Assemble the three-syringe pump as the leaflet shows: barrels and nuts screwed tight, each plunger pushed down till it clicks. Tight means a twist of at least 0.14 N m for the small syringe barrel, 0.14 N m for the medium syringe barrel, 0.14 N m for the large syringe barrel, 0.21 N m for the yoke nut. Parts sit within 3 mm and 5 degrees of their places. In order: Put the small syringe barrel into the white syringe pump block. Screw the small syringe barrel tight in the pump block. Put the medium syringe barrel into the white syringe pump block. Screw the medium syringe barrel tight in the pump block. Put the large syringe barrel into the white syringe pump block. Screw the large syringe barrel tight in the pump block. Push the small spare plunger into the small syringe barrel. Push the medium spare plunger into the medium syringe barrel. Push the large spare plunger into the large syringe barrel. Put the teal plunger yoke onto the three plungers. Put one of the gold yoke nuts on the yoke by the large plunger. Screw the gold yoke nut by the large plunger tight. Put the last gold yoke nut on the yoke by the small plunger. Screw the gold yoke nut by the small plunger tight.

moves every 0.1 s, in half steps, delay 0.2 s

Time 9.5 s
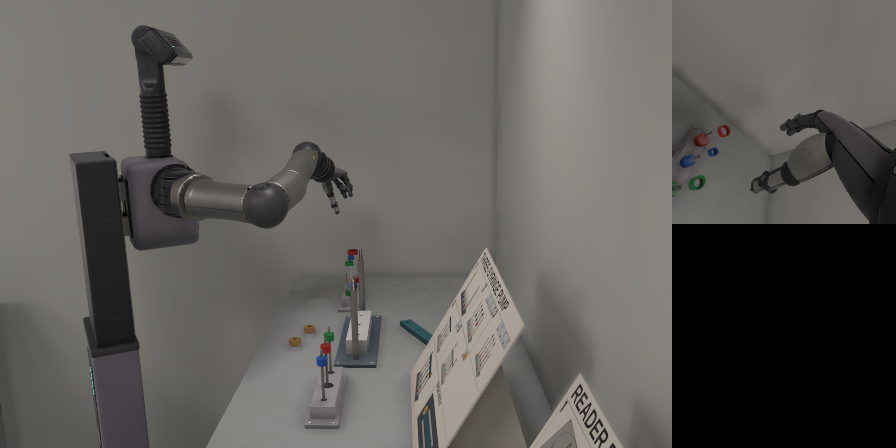C512 R502577688532593519534471589069t513498605i520577606m505581605r491533556e464559588

R510550525477490536500t500514500i500489500m500488500
R509552526478492534500t500502500i500500499m500497500
R511568530483492525500t500510499i500497499m500496499r500500498e531520556
R511584536488492516500t500501500i500496500m500496500r500500499e523532547
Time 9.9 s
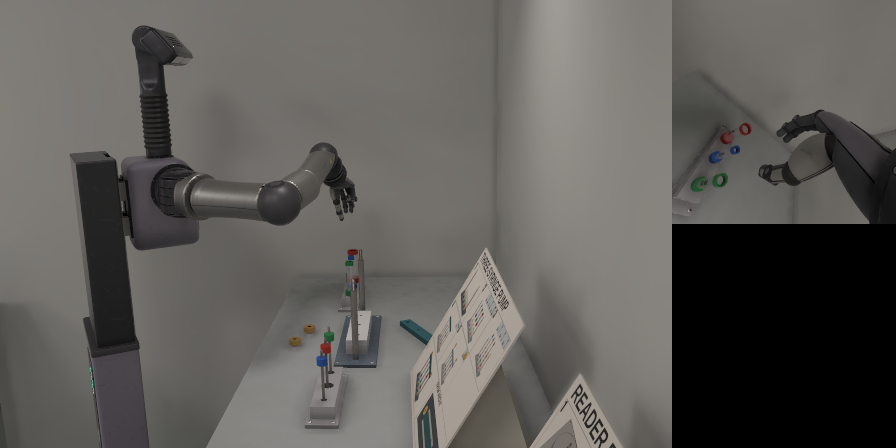C512 R503586691512599508533488594041t513512605i520565606m505567605r491533556e470559596

R513594537493492508500t500503500i500495500m500495500
R511594536497492503500t500502500i500499500m500499500
R508580528t501516497i499494499m500493498r500501499
R504560517t500501500i500499500m500499500r500500501
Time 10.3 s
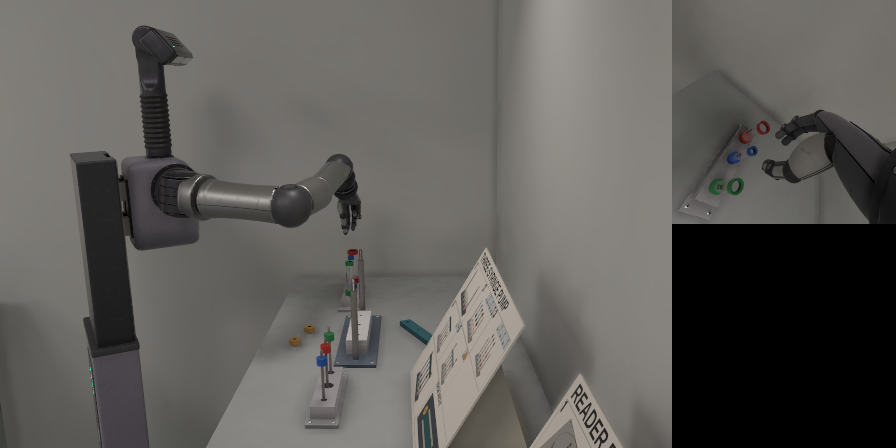C512 R505598696500600500529500596031t513517604i520561605m505562605r491533555e475563604

R499534507t500508498i500495499m500495499r500500499
R497516503t499493501i501502501m500502501r500500501
hold
hold
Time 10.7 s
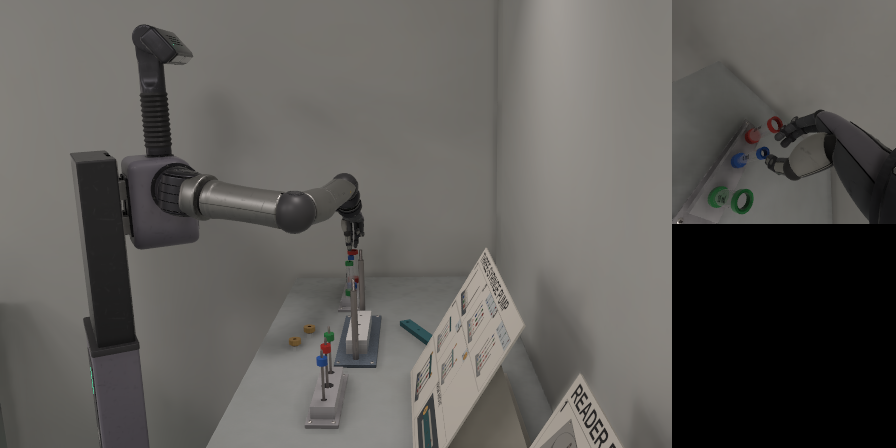C512 R506610700499600500527500596021t513524604i520558605m505558605r491534555e476567607

Ri500501500
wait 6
R496498502
hold
hold
hold
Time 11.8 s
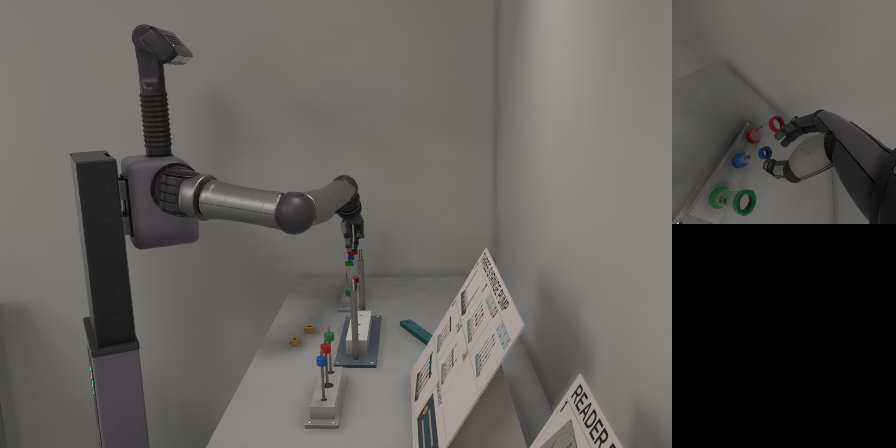C512 R506611700500600500527500596028t512519604i520560605m505560605r491534555e476567607

R497512503
R497524503
R497534503
R497534500e497518497
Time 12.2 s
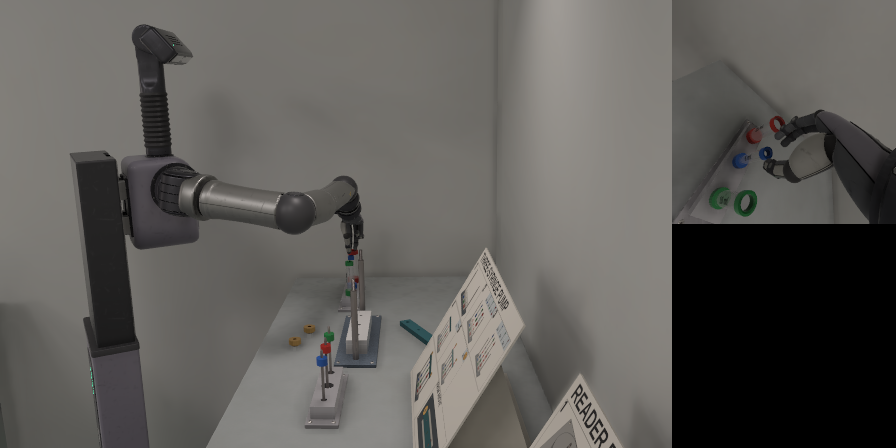C512 R506611700500600500527500596028t512519604i520560605m505560605r491534555e476567607

R497524500
hold
hold
Rt501504500i500495500m500496500
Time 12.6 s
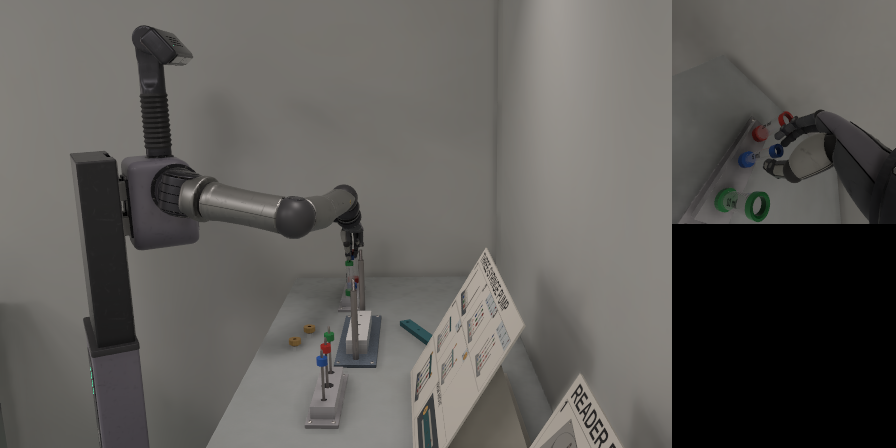C512 R506617700500600500527500596028t512519604i520560605m505560605r491534555e475569608

Rt501505500m500495500
Ri500494500m500495500
Rt500504500i500494500m500495500
R499498502t500503500i500494500m500495500
